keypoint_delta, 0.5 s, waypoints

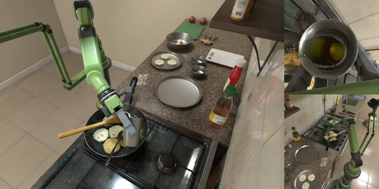R -38 520 341, 56 54 -63, 13 -81 -57, 64. Camera 1561, -1 70 71, 100 1 0

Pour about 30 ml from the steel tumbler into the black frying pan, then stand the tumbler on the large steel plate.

R499486489505499520499541524
